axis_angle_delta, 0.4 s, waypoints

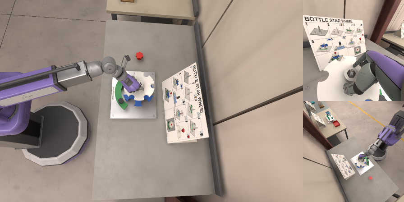R 775 91 163, 39 26 -88, 55 -83 1, 32, tips 16 9 122, 15 80 123, 7 32 74, -8 28 68, -17 31 59. Base. Camera 702 -308 1054, 14 31 -94, 99 -9 12

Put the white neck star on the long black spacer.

position: 0.0 0.0 0.0; rotation: -0.01 0.29 -0.96 0.9; gripper: 5.4; thumb: -0.2 -1.3 -0.1; index: 0.0 1.2 -0.1; middle: 0.0 0.4 1.2; ring: -0.1 0.2 0.8; little: -0.1 0.2 0.8
base: 0.0 0.0 0.0
